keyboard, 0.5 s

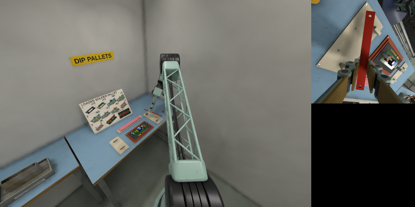R -52 712 926, -37 78 -50, -3 -55 -83, 21. Base. Camera 803, 0 56 83, 100 0 0

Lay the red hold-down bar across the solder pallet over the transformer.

> a13 r25 s36 i15 q41 j10 x6
